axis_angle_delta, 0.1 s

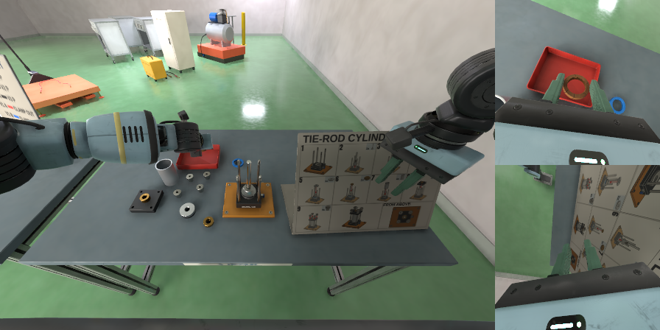R 417 -309 221, 1 1 -100, 90 43 1, 26. L 692 186 104, 71 11 -70, 16 -99 0, 48. Base. Head 0 45. Camera 191 1 504, 71 0 -71, 0 -100 0

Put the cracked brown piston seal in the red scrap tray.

right position: 0.0 0.0 -0.1; rotation: 0.31 0.95 0.01 0.1
left position: 1.8 1.9 -1.4; rotation: -0.01 0.17 0.99 4.6; gripper: 4.2
base: 0.0 0.0 0.0
